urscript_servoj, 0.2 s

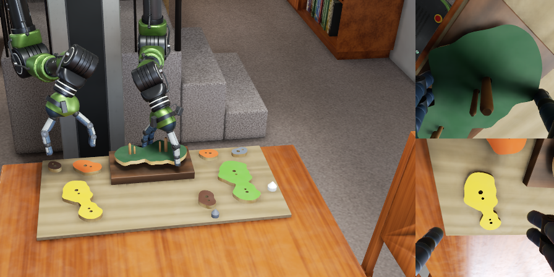R joints -30 9 107 -43 -107 -80, 531 -56 166, 32 12 -94, -19 98 6, 101, tips 0 -60 145, 12 59 146, -12 59 146. L joints -9 -8 113 -26 -75 -135, 463 208 79, 2 -3 -100, 81 58 0, 119, tips 0 69 147, 12 -66 148, -12 -68 148. Torso joints 645. Camera 1977 28 1096, -83 17 -54, 18 98 4
servoj([-0.5169, 0.1585, 1.8742, -0.7471, -1.8713, -1.3980]) # right
rq_move(50) # right
set_thumb([0.000, -0.060, 0.145]) # right
set_index([0.012, 0.059, 0.146]) # right
set_middle([-0.012, 0.059, 0.146]) # right
servoj([-0.1508, -0.1466, 1.9791, -0.4615, -1.3018, -2.3576]) # left
rq_move(14) # left
set_thumb([0.000, 0.069, 0.147]) # left
set_index([0.012, -0.066, 0.148]) # left
set_middle([-0.012, -0.068, 0.148]) # left
set_torso([0.645])

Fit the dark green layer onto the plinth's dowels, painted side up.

set_thumb([0.000, -0.060, 0.146]) # right
set_index([0.012, 0.058, 0.147]) # right
set_middle([-0.012, 0.058, 0.147]) # right
servoj([-0.1497, -0.1496, 1.9594, -0.4626, -1.2815, -2.3477]) # left
rq_move(44) # left
set_thumb([0.000, 0.053, 0.151]) # left
set_index([0.012, -0.056, 0.150]) # left
set_middle([-0.012, -0.053, 0.151]) # left
